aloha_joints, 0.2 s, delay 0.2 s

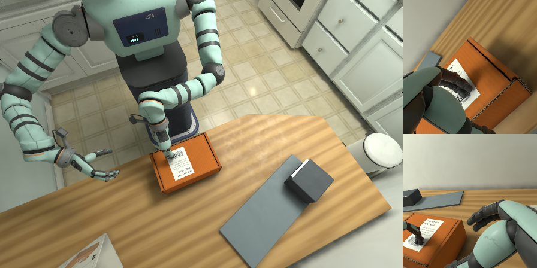R joints 31 68 -17 99 123 -55 43, 525 -256 1022, -8 83 -56, 100 8 -3, 64, tips 12 1 105, 18 77 105, 3 77 105. L joints 70 7 -50 83 69 -124 111, 511 -80 938, -10 1 -100, -99 -3 10, 63, tips 13 -1 105, 17 -77 105, 3 -76 105. Torso joints 251. Base. Camera 791 -49 1662, -36 15 -92, 38 93 0
[1.229, 0.128, -0.868, 1.446, 1.203, -2.160, 1.944, 0.78, 0.013, -0.001, 0.105, 0.017, -0.077, 0.105, 0.003, -0.076, 0.105, 0.547, 1.188, -0.298, 1.720, 2.147, -0.955, 0.749, 0.79, 0.012, 0.001, 0.105, 0.018, 0.077, 0.105, 0.003, 0.077, 0.105, 0.251, 0.000, 0.000, 0.000]

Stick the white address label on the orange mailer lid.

[1.202, 0.201, -0.841, 1.470, 1.198, -2.110, 1.864, 0.80, 0.013, -0.001, 0.105, 0.018, -0.078, 0.105, 0.004, -0.079, 0.106, 0.553, 1.187, -0.302, 1.720, 2.143, -0.956, 0.755, 0.79, 0.012, 0.001, 0.105, 0.018, 0.078, 0.105, 0.003, 0.077, 0.105, 0.251, 0.000, 0.000, 0.000]
